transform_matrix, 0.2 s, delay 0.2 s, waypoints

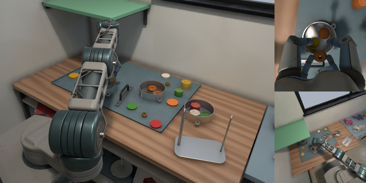R 529 157 94, 8 14 -99, 89 -45 1, 68, tips 0 -42 157, 41 0 157, 0 45 157, -44 0 157. Base. Camera -223 -524 667, 70 46 -55, 56 -83 2
matrix: 0.446 0.892 0.076 0.529 0.881 -0.452 0.139 0.157 0.158 0.005 -0.987 0.094; gripper: 0.068; thumb: 0.000 -0.042 0.157; index: 0.041 0.000 0.157; middle: 0.000 0.045 0.157; ring: -0.044 0.000 0.157
base: 0.000 0.000 0.000

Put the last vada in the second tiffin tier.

matrix: 0.076 0.997 -0.030 0.560 0.991 -0.073 0.112 0.060 0.109 -0.039 -0.993 0.098; gripper: 0.064; index: 0.040 0.000 0.157; middle: 0.000 0.042 0.157; ring: -0.040 0.000 0.157
